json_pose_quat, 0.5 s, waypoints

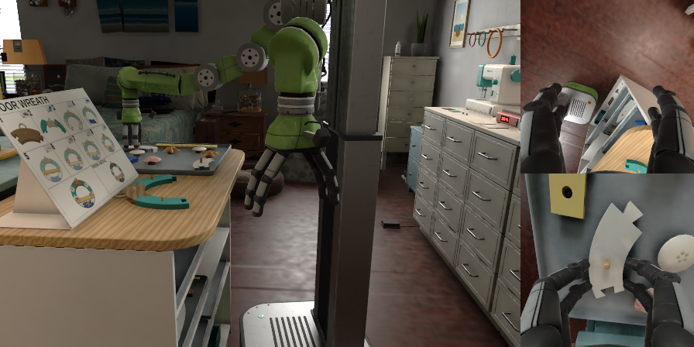R 624 -342 20, 1 0 -100, -3 100 0, 47, tips 18 -31 146, 18 32 146, -18 31 147, -18 -31 146. L 171 619 120, 0 0 -100, 95 33 0, 126, tips 18 74 147, 18 -74 147, -18 -74 147, -18 74 147. Base. Camera 297 1309 359, -10 -96 -26, -100 10 1
{"right": {"position": [0.624, -0.342, 0.020], "rotation": [0.003, -0.013, 1.000, 0.002], "gripper": 0.047, "thumb": [0.018, -0.031, 0.146], "index": [0.018, 0.032, 0.146], "middle": [-0.018, 0.031, 0.147], "ring": [-0.018, -0.031, 0.146]}, "left": {"position": [0.171, 0.619, 0.120], "rotation": [0.000, -0.580, -0.814, -0.001], "gripper": 0.126, "thumb": [0.018, 0.074, 0.147], "index": [0.018, -0.074, 0.147], "middle": [-0.018, -0.074, 0.147], "ring": [-0.018, 0.074, 0.147]}, "base": [0.000, 0.000, 0.000]}

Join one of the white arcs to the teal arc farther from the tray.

{"right": {"position": [0.605, -0.309, 0.074], "rotation": [0.004, 0.050, 0.999, 0.001], "gripper": 0.031, "thumb": [0.018, -0.020, 0.144], "index": [0.018, 0.016, 0.143], "middle": [-0.018, 0.015, 0.143], "ring": [-0.018, -0.015, 0.142]}}
